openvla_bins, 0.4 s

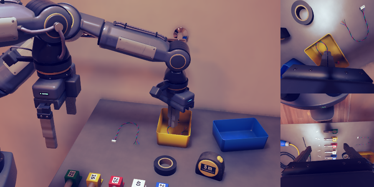R -164 65 681, 0 87 50, 14 -49 86, 110. L 101 89 994, 0 86 51, -66 -39 65, 1. Camera 629, 0 -87 -50

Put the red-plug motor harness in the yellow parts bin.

128 128 128 128 128 128 255 121 147 140 127 162 147 1
